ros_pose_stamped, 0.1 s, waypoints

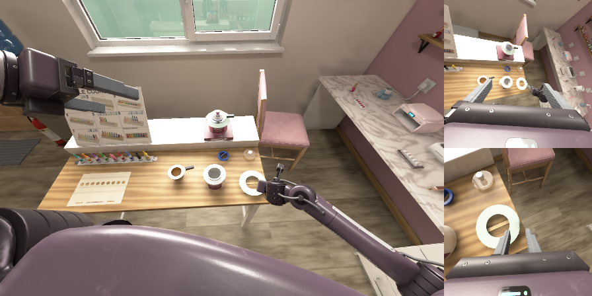R 464 -102 92, 50 -1 -86, -1 -100 1, 32. L 321 302 575, 66 -31 -69, 3 -90 44, 110. Base. Camera 125 22 768, 58 16 -80, 27 -96 0
right_pose: {position: {x: 0.4643, y: -0.1021, z: 0.0919}, orientation: {x: 0.966, y: -0.005, z: 0.260, w: 0.005}}
right_gripper: {position: 0.0319}
left_pose: {position: {x: 0.3207, y: 0.3017, z: 0.5754}, orientation: {x: 0.914, y: 0.094, z: 0.339, w: 0.203}}
left_gripper: {position: 0.1100}
base: {forward: 0.0000, left: 0.0000, turn_left: 0.000}

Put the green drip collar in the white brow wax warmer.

right_pose: {position: {x: 0.4730, y: -0.1038, z: 0.0799}, orientation: {x: 0.966, y: -0.009, z: 0.260, w: 0.007}}
left_pose: {position: {x: 0.3200, y: 0.3009, z: 0.5757}, orientation: {x: 0.913, y: 0.094, z: 0.340, w: 0.203}}
